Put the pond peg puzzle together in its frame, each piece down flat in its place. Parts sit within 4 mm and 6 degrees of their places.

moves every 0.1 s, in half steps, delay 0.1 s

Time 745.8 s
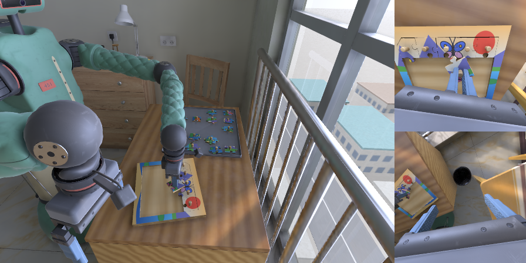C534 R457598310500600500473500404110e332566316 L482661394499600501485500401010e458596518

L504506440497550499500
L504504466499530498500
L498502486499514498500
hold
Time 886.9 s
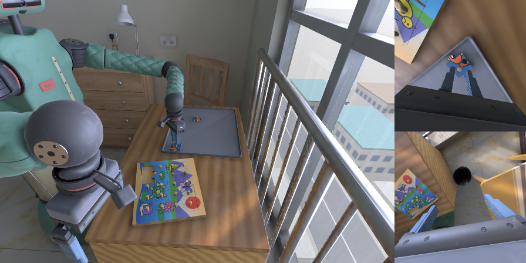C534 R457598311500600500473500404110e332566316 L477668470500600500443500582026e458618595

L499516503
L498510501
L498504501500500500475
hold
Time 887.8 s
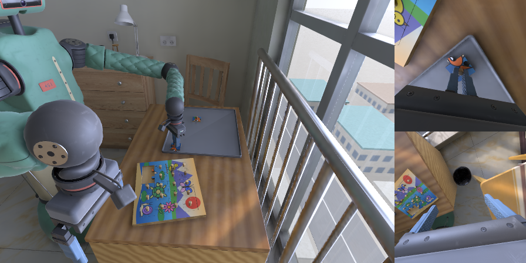C534 R457598310500600500473500404110e332566316 L477672471500600500443500582010e457620596

hold
L497476499500504500500
L493456494500514500500
L487446477500536500500
L480450461500558500500
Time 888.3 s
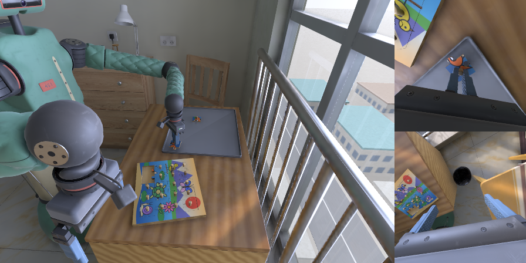C534 R457598310500600500473500404110e332566316 L476667469500600500450500586010e458618595

L476464447500576500500
L472482440500586500500
L471492438498590501500
L471496438498592501500
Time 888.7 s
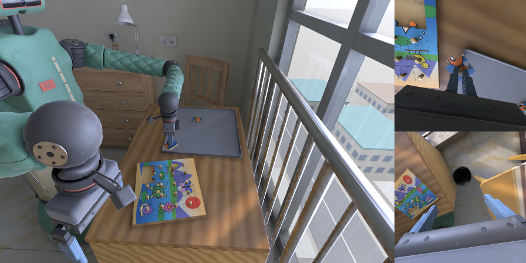C534 R457598310500600500473500404110e332566316 L471661457500600501506499600011e461613585

L472496440499590498500
L470498441499590498500
L470498441500590500500
L471496438500592500500
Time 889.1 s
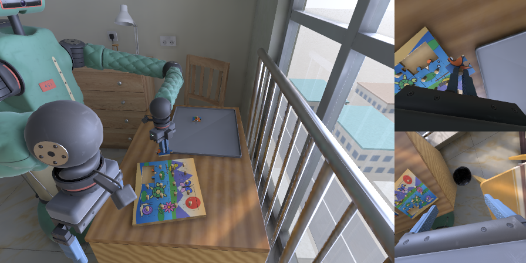C534 R457598310500600500473500404110e332566316 L465661444500600500567500574011e463611572

L471496438498590501500
L469496439498590501500
L471498438500592500500
L472498440500590500500
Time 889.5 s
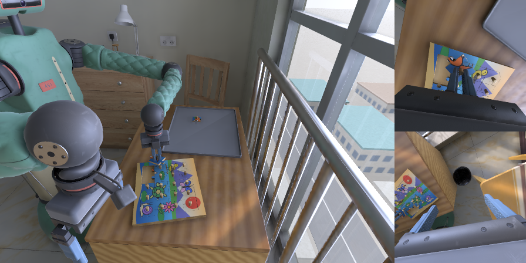C534 R457598310500600500473500404110e332566316 L459661430500600500599500516011e464608558

L470502441500590500500
L470506443497586499500
L476508451497572499500
L483508464500556500500
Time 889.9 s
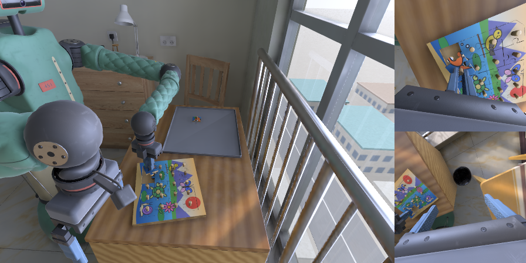C534 R457598310500600500473500404110e332566316 L453662417500600500588500453011e463605545

L490504480500532500500
L495500493500514500500
L496498500
hold
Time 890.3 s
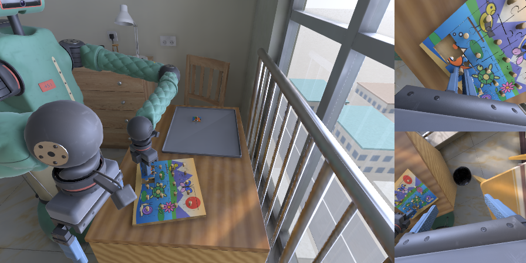C534 R457598310500600500473500404110e332566316 L451664413500600500577500436011e462605539

hold
hold
L499502503
L498512501
L498518501500502500500
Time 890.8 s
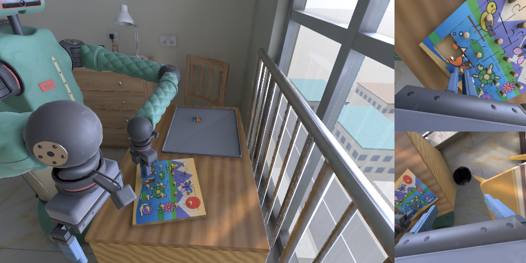C534 R457598310500600500473500404110e332566316 L451665413500600500577500436011e462605539

L498518501
L499512503
hold
L501500502
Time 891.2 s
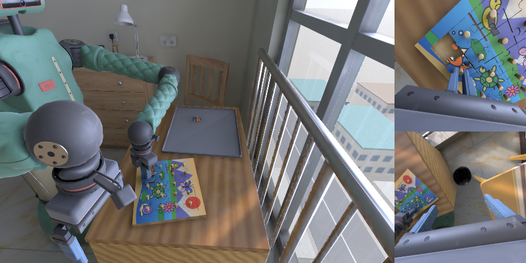C534 R457598310500600500473500404110e332566316 L451669413500600500576500435011e462607539

hold
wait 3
L499498503
L499502503498498501500
L498506501
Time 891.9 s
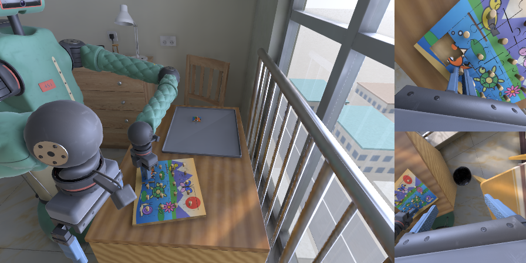C534 R457598310500600500473500404110e332566316 L451669413500600500576500435011e462608539

L498508501
L499506503
L499504503
hold
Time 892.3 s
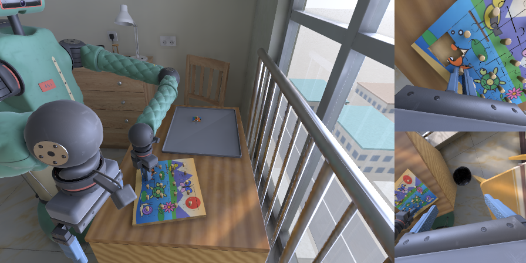C534 R457598310500600500473500404110e332566316 L451671412500600500577500436011e462609539

hold
L499498503500500500515
hold
hold
hold
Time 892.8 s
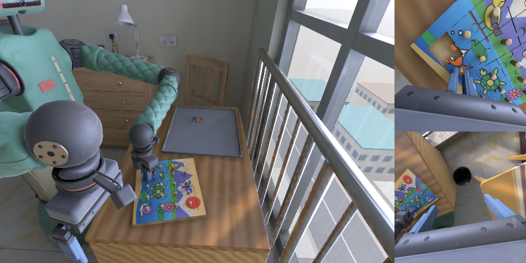C534 R457598310500600500473500404110e332566316 L451671413500600500577500436011e462609539

L498494501
L499476503
L500458506
L509452529
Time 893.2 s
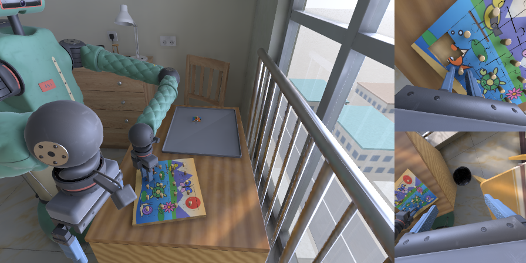C534 R457598310500600500473500404110e332566316 L451670413500600500577500436026e462608539

L521458556
L535472592
L545486616
L551494626
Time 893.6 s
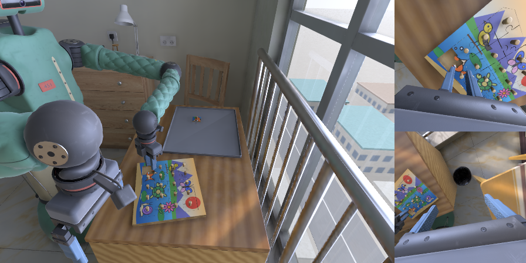C534 R457598310500600500473500404110e332566316 L456662424500600500577500436026e464604550

L552496628
L551498626
L550498624
L548498625
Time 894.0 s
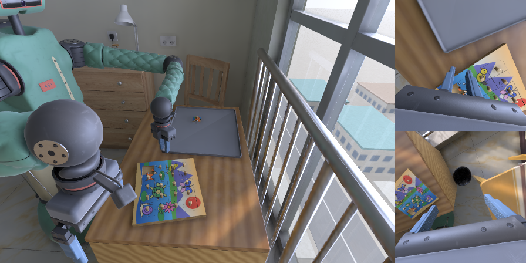C534 R457598311500600500473500404110e332566316 L467661451500600499577500436026e464603578

L550498629
L552498628
L551498626
L551498626502500499500e467488595
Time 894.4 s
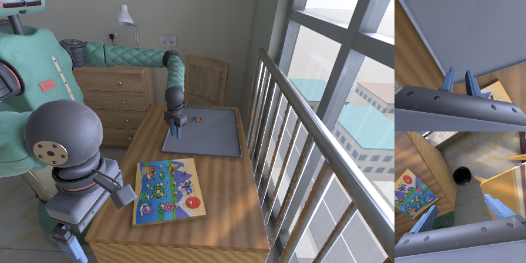C534 R457598311500600500473500404110e332566316 L478662477500600499577500436026e459602603

L548498625
L548496625
L549500627
L549506622
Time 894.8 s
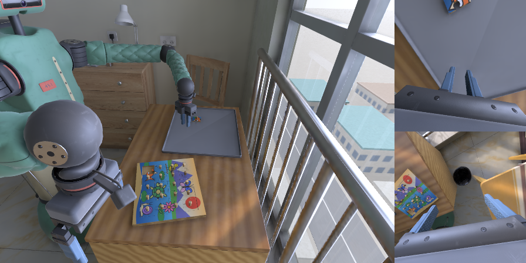C534 R457598310500600500473500404110e332566316 L489662505500600500577500436026e450599625

L549512622
L543514606e465498553
L533514586
L521508556
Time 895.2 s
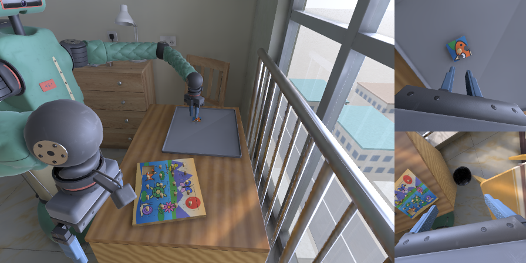C534 R457598311500600500473500404110e332566316 L499664530500600500577500436026e440599641

L510506530
L505502513
hold
hold
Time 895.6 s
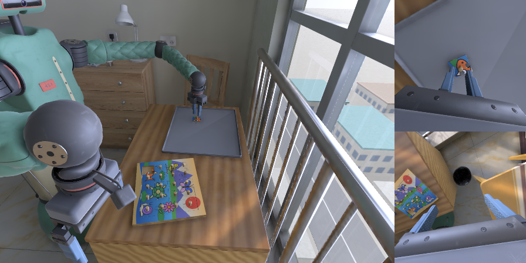C534 R457598310500600500473500404110e332566316 L503666538500600500577500436026e437599646

hold
L498504501
L498514501
L498522501
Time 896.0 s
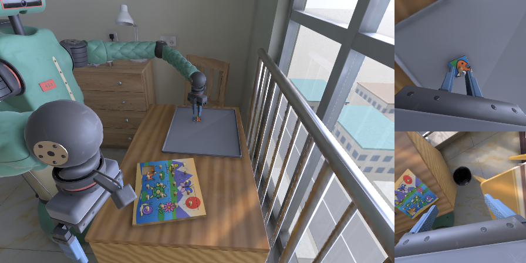C534 R457598311500600500473500404110e332566316 L503667538500600500577500436026e437599646

L498522501
L499518503
L499512503
L499506503500500500475
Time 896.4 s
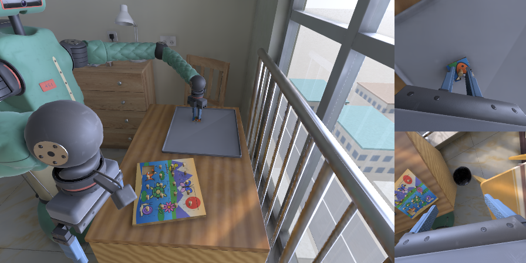C534 R457598310500600500473500404110e332566316 L503672538500600500577500436026e437601645

hold
hold
hold
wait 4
L496476495
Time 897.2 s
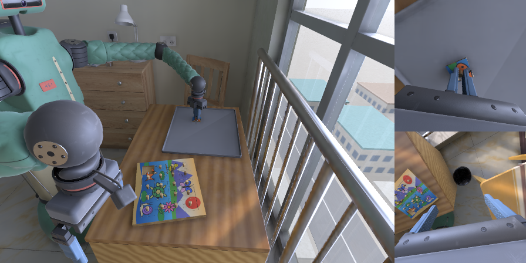C534 R457598310500600500473500404110e332566316 L503672538500600500577500436010e437601645

L491456484
L477446453500498500500
L460452421500496500500
L448464394500494500500e548496431
